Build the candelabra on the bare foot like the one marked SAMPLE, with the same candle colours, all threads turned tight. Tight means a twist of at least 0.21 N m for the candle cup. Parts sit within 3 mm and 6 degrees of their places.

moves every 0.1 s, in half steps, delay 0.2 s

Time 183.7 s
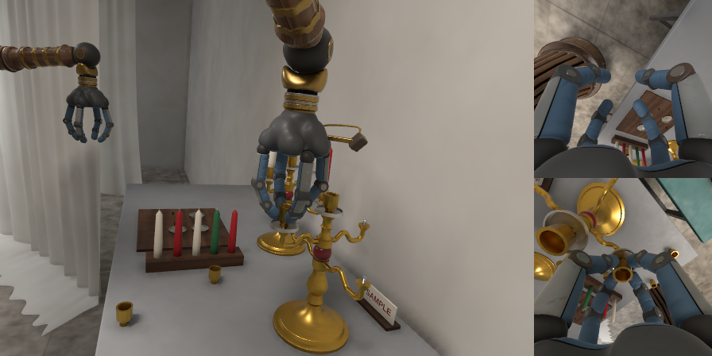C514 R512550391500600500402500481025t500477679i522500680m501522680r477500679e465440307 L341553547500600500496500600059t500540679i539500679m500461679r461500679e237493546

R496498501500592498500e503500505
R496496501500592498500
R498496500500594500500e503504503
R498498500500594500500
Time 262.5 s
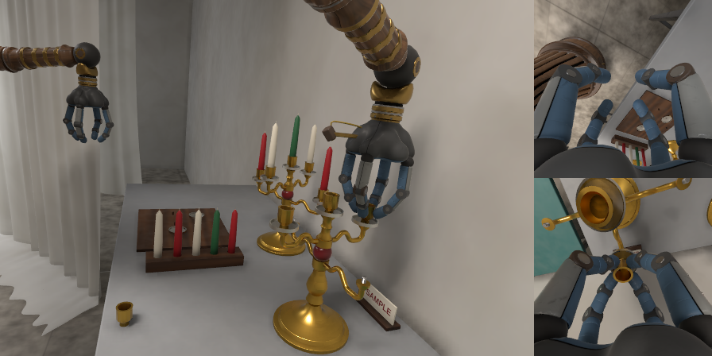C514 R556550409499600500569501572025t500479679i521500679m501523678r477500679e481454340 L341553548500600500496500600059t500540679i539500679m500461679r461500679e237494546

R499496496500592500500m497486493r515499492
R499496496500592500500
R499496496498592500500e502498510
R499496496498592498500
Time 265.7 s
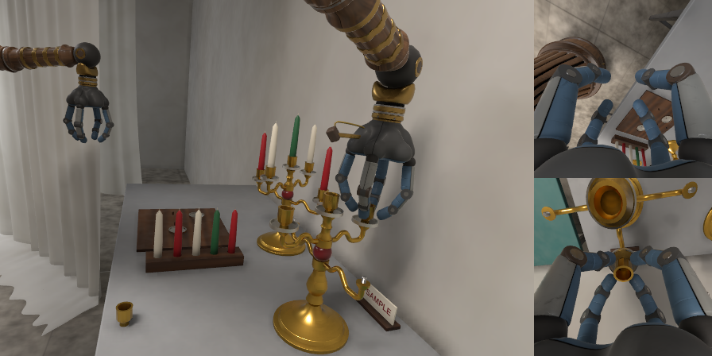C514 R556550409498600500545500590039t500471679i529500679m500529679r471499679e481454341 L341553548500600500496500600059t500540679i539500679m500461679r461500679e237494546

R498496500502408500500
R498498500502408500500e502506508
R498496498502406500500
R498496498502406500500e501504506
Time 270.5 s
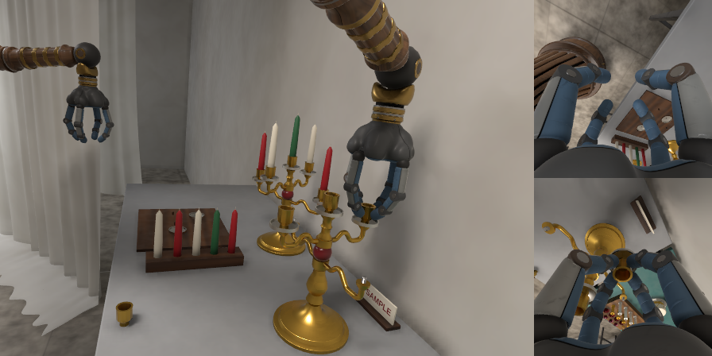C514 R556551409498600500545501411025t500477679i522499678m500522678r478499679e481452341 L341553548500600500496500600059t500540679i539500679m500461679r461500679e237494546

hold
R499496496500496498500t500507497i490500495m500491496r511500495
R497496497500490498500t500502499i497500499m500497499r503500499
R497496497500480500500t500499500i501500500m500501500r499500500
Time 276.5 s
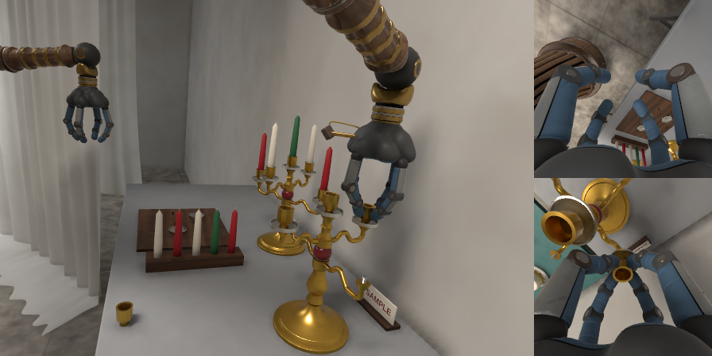C514 R556551409499600500593501536024t500478678i522499678m501521679r479501679e481455341 L341553548500600500496500600059t500540679i539500679m500461679r461500679e237494546

R497494497498594500500
R497494497498594500500i479504488m493478488r522497488e502494510
R499494496500592500500i479507488m491478488r521495488
R497494497500560500500i479510489m488479488r521491488
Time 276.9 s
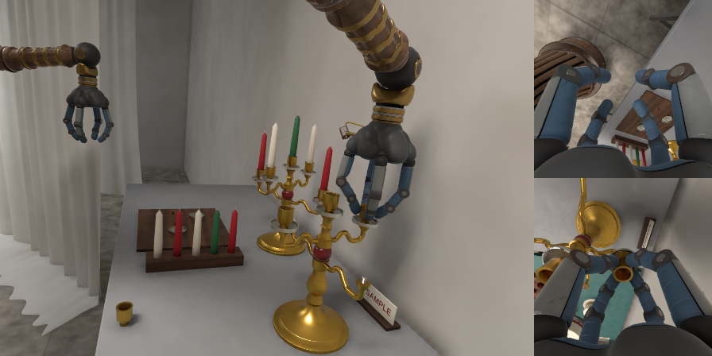C514 R556551409499600500594501465024t500478678i522496678m505521679r479504679e481453341 L341553547500600500496500600059t500540679i539500679m500461679r461500679e237494546

Ri480510488r521489488
R498496498500504500500t500515492r520488488
hold
Rt500512494i483506491m495484491r517494491
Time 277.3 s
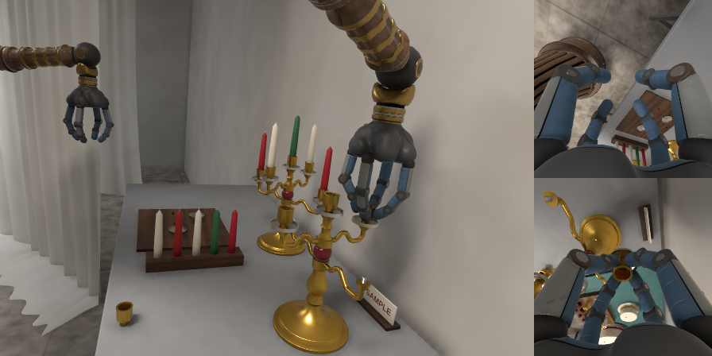C514 R556551408498600500576501435024t500477678i522496678m503520678r480504679e481453341 L341553547500600500496500600059t500540679i539500679m500461679r461500679e237494546

Rt500505498i493503497m497494497r507497497
R498494498t500499500i501500500m500501500r500501500
Ri501500500m500501500r499501500
Rt500499499i501500499m500501499r498500499
Rt500498499i501500499m500502499r498500499
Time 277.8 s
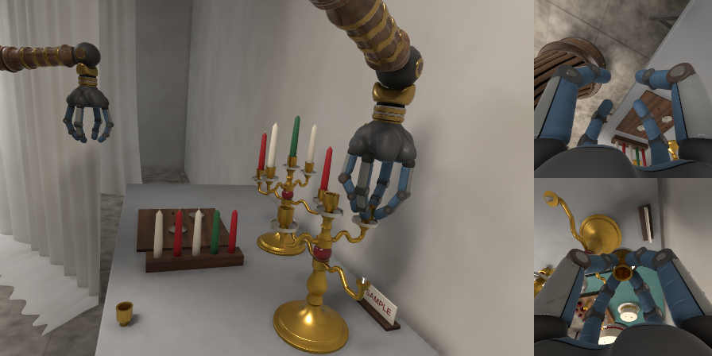C514 R556551408498600500576501435027t500475679i524495679m503521679r479504679e481453341 L341553548500600500496500600059t500540679i539500679m500461679r461500679e237494546

Rt500495500i504501500m499506500r494499500
Rt500488500i512503500m498513501r487498500
Rt500485501i516504501m498517501r483497501
Rt500487500i515503500m498516500r484497500
Rt500494500
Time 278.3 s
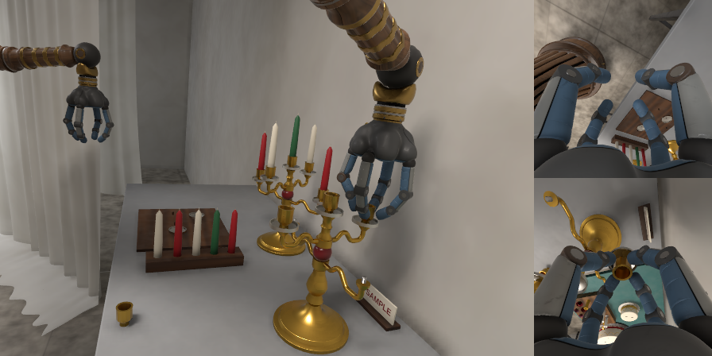C514 R556551408498600500575501434040t500468679i529496678m503527678r472503678e481453341 L341553548500600500496500600059t500540679i539500679m500461679r461500679e237494546

Ri504501500r495499500
hold
hold
R496494499
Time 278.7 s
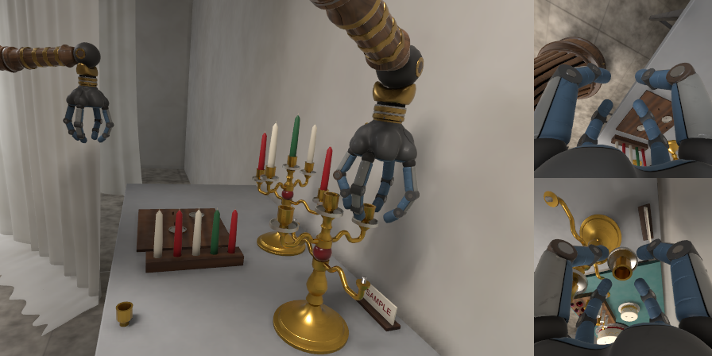C514 R556551408498600500575501434067t500456679i543500678m501543678r457500679e481453341 L341553548500600500496500600059t500540679i539500679m500461679r461500679e237494546

R496478501
R495460503e504474507
R482452521500498500500e504468509
R467456543500496500500
R446474560500494500500
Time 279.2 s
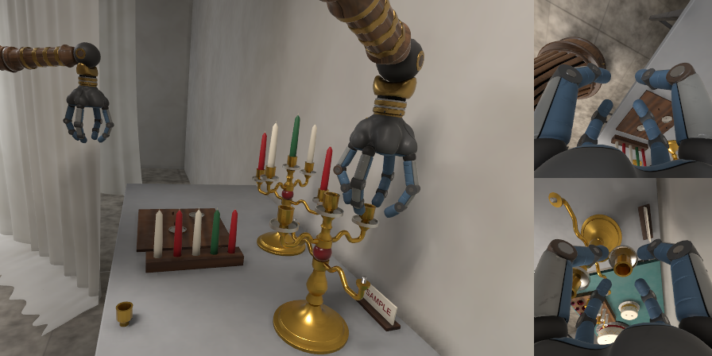C514 R556546409498600500575501434067t500456679i543500678m501543678r457500679e481450340 L341553547500600500496500600059t500540679i539500679m500461679r461500679e237494546

R429496566500494500500e503492514
R418518562500494500500e503500512
R414528555500494500500e505510513
R411534551500494500500e505516513
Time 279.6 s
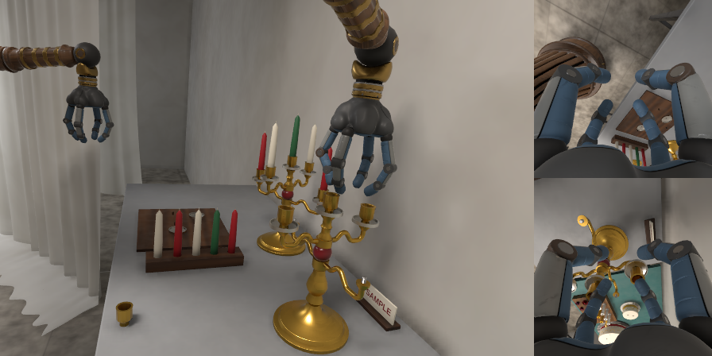C514 R545541421499600500578501437067t500456679i543500678m501543678r457500679e482445341 L341553548500600500496500600059t500540679i539500679m500461679r461500679e237494546

R413536549500494500500e504514516
R411536549500494502500e505518521
R411532549502494502500e505518523
R411534549502494500500e507516531
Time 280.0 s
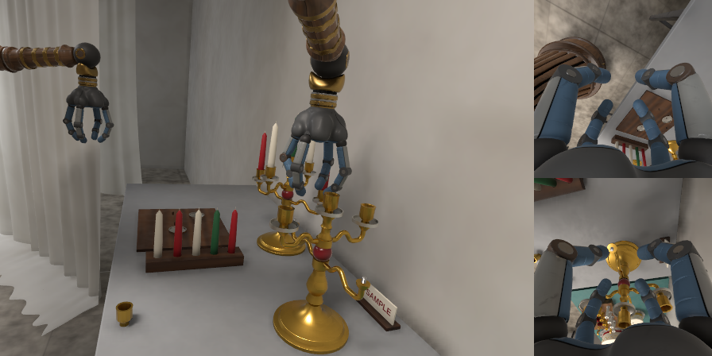C514 R526549433500600499581500441067t500456679i543500678m501543678r457500679e482447343 L341553547500600500496500600059t500540679i539500679m500461679r461500679e237494546

R411532549500494500500
R413530549500494502500
R413530549500494502500e506526546
R411534549500494500500e506524554
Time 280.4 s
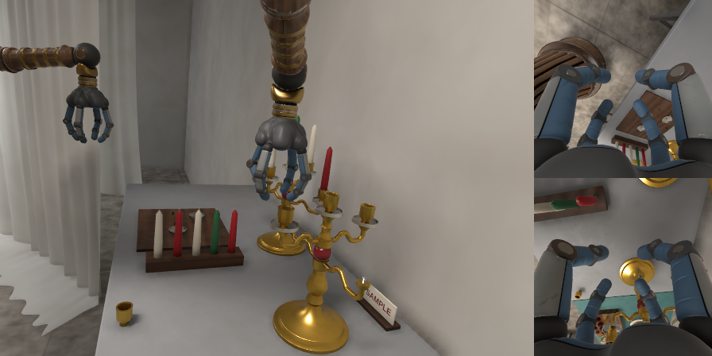C514 R506557444500600500583500445067t500456679i543500678m501543678r457500679e483450349 L341553548500600500496500600059t500540679i539500679m500461679r461500679e237495546

R413534551502492500500e505526556
R414532553502492500500e503530559
R414530553500494500500e502530563
R416530554500494500500e500532570
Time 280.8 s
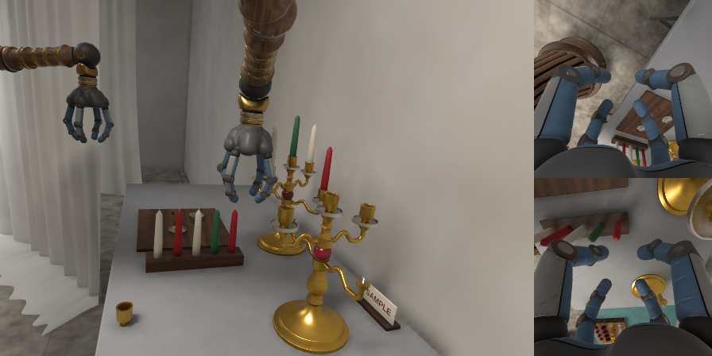C514 R487564456500600500586500449067t500456679i543500678m501543678r457500679e485455359 L341553548500600500496500600059t500540679i539500679m500461679r461500679e237493546

R421534557500494500500e496534573
R423540557502494500500e492538574
R425546556502494500500e488542574
R429550555502494500500e483546578
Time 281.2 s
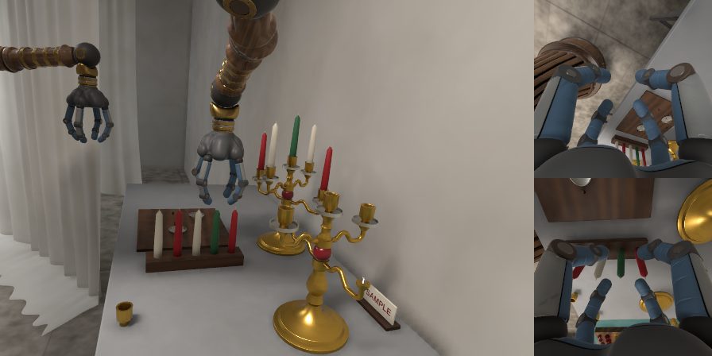C514 R469572469500600499588499453067t500456679i543500678m501543678r457500679e485462374 L341553548500600500496500600059t500540679i539500679m500461679r461500679e237494546

R431554557500494502500e479548577
R432558554502492502500e474550576
R434562554502492500500e470550575
R442566550502494498500e465552572
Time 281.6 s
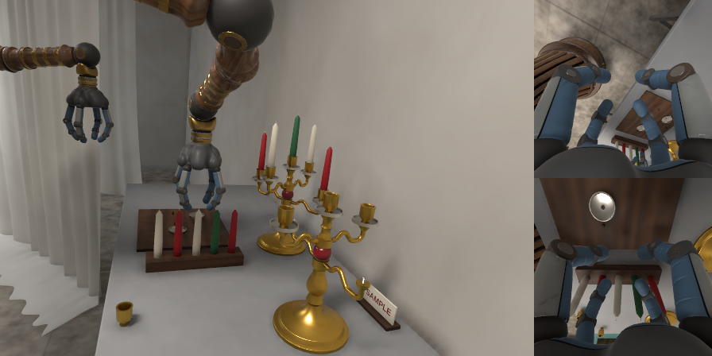C514 R453583482500600499590500457067t500456679i543500678m501543678r457500679e481471391 L341553548500600500496500600059t500540679i539500679m500461679r461500679e237494546

R449568545502494500500e462552566
R464560531e469544544
R481546515502498500500e477534526
R494526501
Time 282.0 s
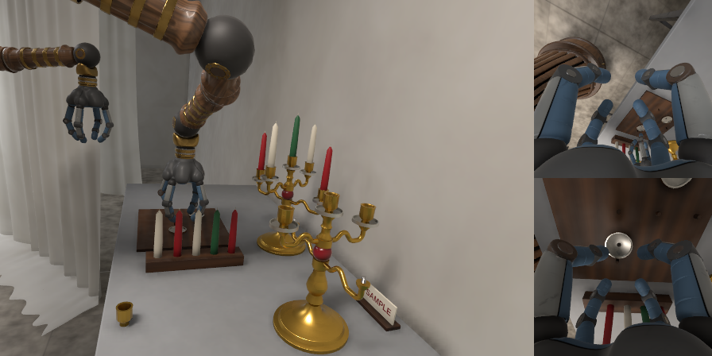C514 R440598494500600499593499462067t500456679i543500678m501543678r457500679e474482407 L341553548500600500496500600059t500540679i539500679m500461679r461500679e237494546

hold
hold
R500498498
hold
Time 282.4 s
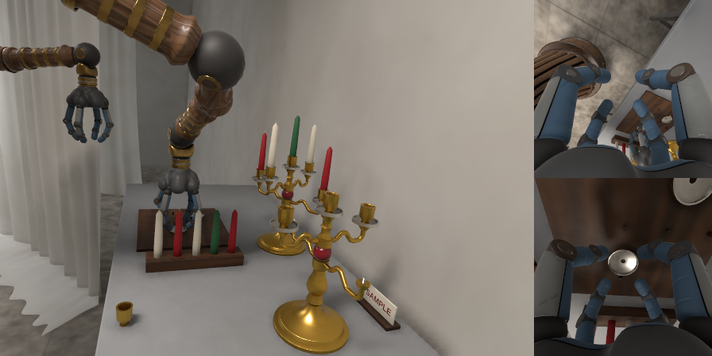C514 R437605496500600499593499463067t500456679i543500678m501543678r457500679e471487410 L341553548500600500496500600059t500540679i539500679m500461679r461500679e237494546

hold
hold
R502500498
hold
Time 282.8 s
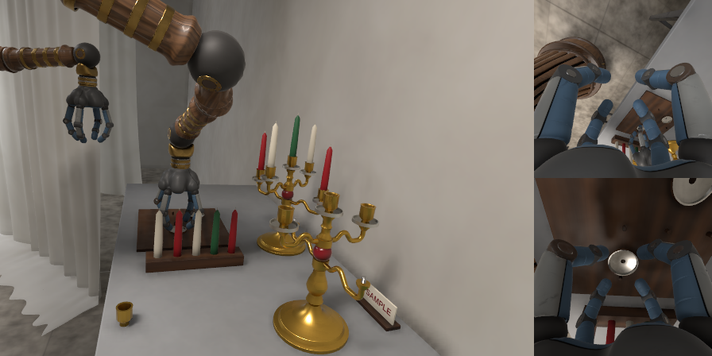C514 R437605497500600500593500463067t500456679i543500678m501543678r457500679e471487410 L341553548501600500496500600059t500540679i539500679m500461679r461500679e237494546

hold
hold
R499508496
R499518494
R501524494
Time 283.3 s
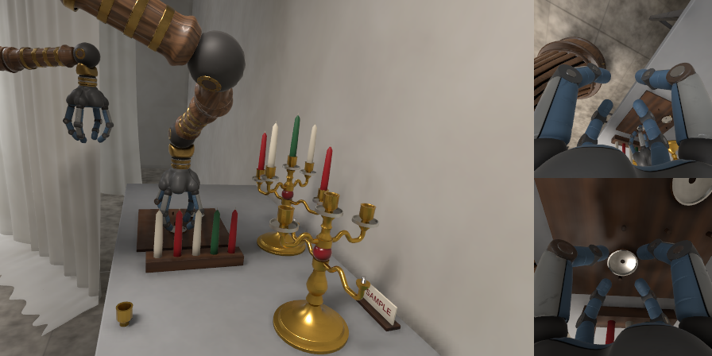C514 R437605497500600500593500463067t500456679i543500678m501543678r457500679e471487410 L341553548501600500496500600059t500540679i539500679m500461679r461500679e237494546

R502522498
R500512498
hold
R502498498
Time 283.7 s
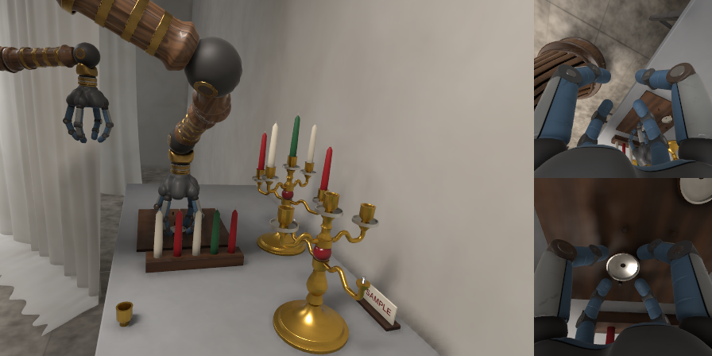C514 R437610496500600500593500463067t500456679i543500678m501543678r457500679e470490410 L341553548501600500496500600059t500540679i539500679m500461679r461500679e237494546

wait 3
Rt500505500i496500500m499496500r505500500
hold
R500498498500498500500t500505500i496500500m500496500r505500500
Rt500505500i496500500m500496500r505500500
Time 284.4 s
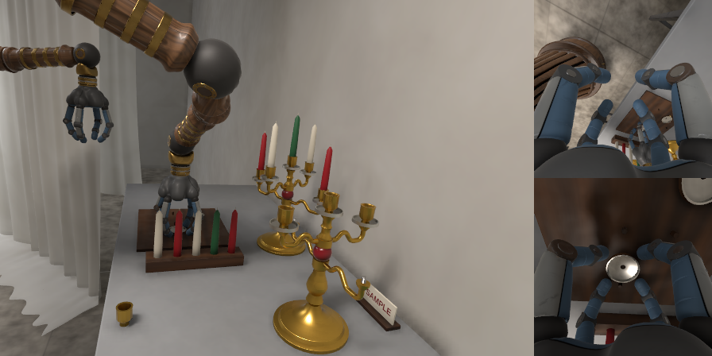C514 R437611496500600500593500463066t500458679i543500678m500543678r458500679e469491410 L341553548501600500496500600059t500540679i539500679m500461679r461500679e237494546

Rt500505500i496500500m500496500r505500500
Rt500505500i496500500m500496500r505500500
Rt500505500i496500500m500496500r505500500
Rt500501500i500501500m500499500r501500500
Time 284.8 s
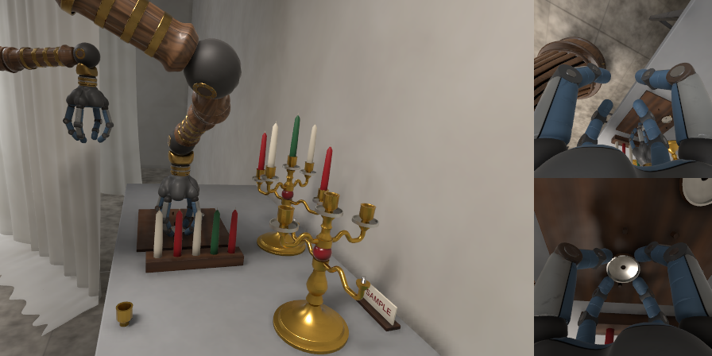C514 R437611496500600499593500464053t500465679i538500679m500538678r464500679e469491410 L341553548501600500496500600059t500540679i539500679m500461679r461500679e237494546

Rt500505497i494500497m500493497r507499496
R499498496t500509495i487500494m500486494r514499493
R503480495t500513494i482500492m500482492r518500491e506486501
R508458492t500512495i483500493r517500493e515470493
R529438481e525462474
